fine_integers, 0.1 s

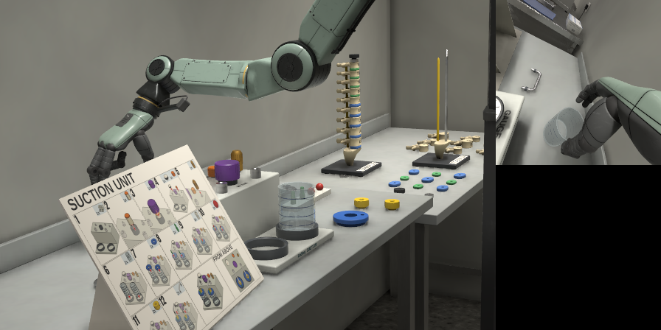R 704 11 143, -1 0 -100, 60 80 -1, 90, tips 20 1 148, 31 110 150, 8 111 150, -13 48 80. Base. Camera -186 1564 568, 35 -91 -22, -93 -35 -4
70373,1084,14274,-9838,-29791,66,9041,1959,106,14848,3063,11048,14990,824,11066,14985,-1328,4834,7975,0,0,0

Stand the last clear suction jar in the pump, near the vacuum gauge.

70396,1076,13662,-9865,-29873,70,9059,1965,109,14849,3060,11066,14988,819,11158,14985,-1326,4833,7984,5,-2,1
